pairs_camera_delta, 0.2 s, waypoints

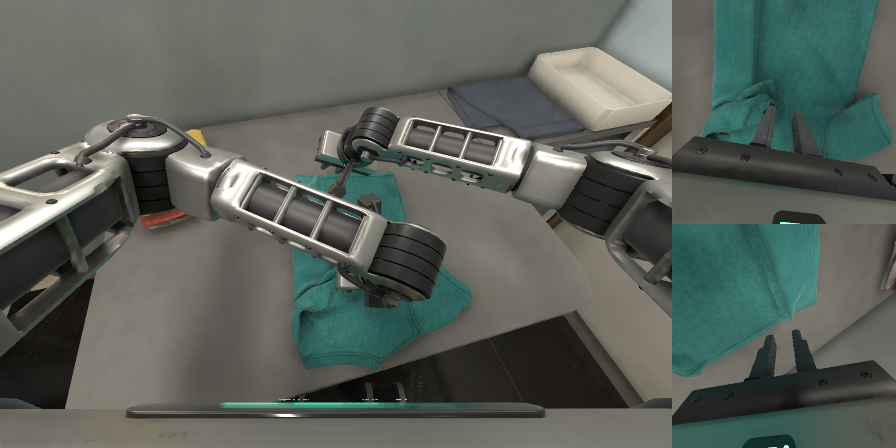R -9 -127 612, -33 3 94, -93 -21 -32, 24. L 48 90 464, -9 26 96, 100 5 8, 24. Base. Head 0 56. Camera 1278, 0 -56 -83

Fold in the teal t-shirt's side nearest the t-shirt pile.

R: position x=+6 y=+0 z=-4 rotation rx=-0.5 ry=+0.8 rz=-0.6 grip=+3 | L: position x=-1 y=-1 z=+0 rotation rx=-0.5 ry=+0.0 rz=+0.0 grip=+3 | head pan=+0.0 tilt=-0.1
